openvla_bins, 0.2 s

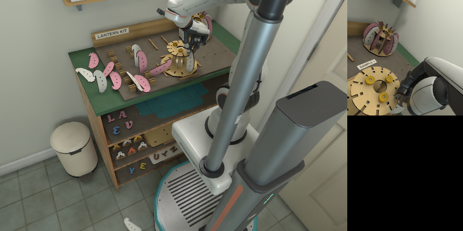R 83 -332 1196, -3 61 80, 69 -56 45, 0, tips 21 57 176, 34 78 178, 7 77 178, -14 61 80, -31 59 73. Base. Camera 1699, 7 -65 -75

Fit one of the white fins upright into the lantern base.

127 130 129 128 128 128 0 128 128 128 128 128 128 128 128 128 128 128 128 128 128 128 128 128 128
